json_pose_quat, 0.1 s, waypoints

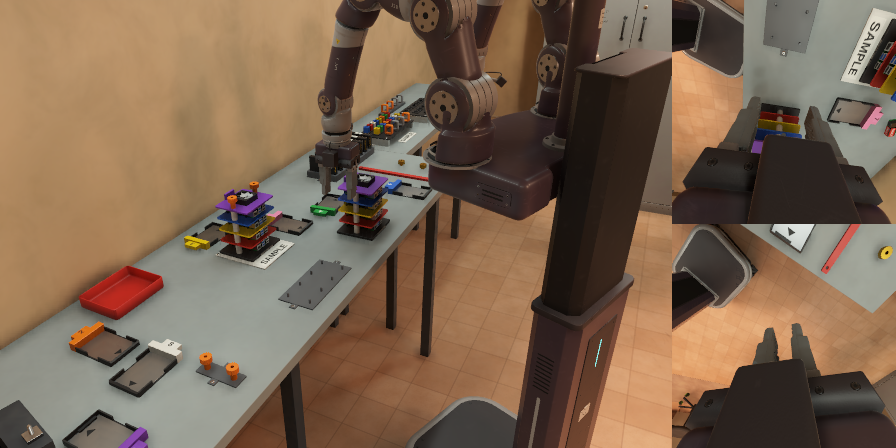R 391 -294 1067, 0 0 -100, 87 -50 0, 21. L 389 210 1032, 0 0 -100, 94 35 0, 59. Base. Camera -554 1022 1604, 67 -57 -47, -66 -75 -4
{"right": {"position": [0.391, -0.294, 1.067], "rotation": [0.001, -0.865, -0.502, -0.001], "gripper": 0.021}, "left": {"position": [0.389, 0.210, 1.032], "rotation": [0.000, 0.570, 0.821, 0.000], "gripper": 0.059}, "base": [0.000, 0.000, 0.000]}

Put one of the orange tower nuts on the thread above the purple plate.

{"right": {"rotation": [0.000, -0.865, -0.502, -0.001]}, "left": {"position": [0.354, 0.290, 1.014], "rotation": [-0.001, 0.564, 0.826, -0.002]}, "base": [0.000, 0.000, -0.001]}
